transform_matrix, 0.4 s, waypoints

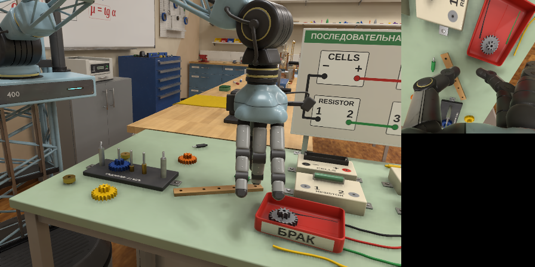R 958 124 903, 3 1 -100, 55 -84 1, 36, tips 0 -30 176, 30 123 159, 0 28 178, -30 122 159. Camera 1235 -384 1148, -62 73 -29, 76 65 3
matrix: 0.836 0.547 0.027 0.958 0.547 -0.837 0.011 0.124 0.029 0.005 -1.000 0.903; gripper: 0.036; thumb: 0.000 -0.030 0.176; index: 0.030 0.123 0.159; middle: 0.000 0.028 0.178; ring: -0.030 0.122 0.159

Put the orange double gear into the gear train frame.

matrix: 0.480 0.877 -0.006 0.836 0.877 -0.480 -0.002 0.159 -0.004 -0.005 -1.000 0.904; gripper: 0.035; thumb: 0.000 -0.031 0.176; index: 0.030 0.125 0.157; middle: 0.000 0.029 0.178; ring: -0.030 0.126 0.155
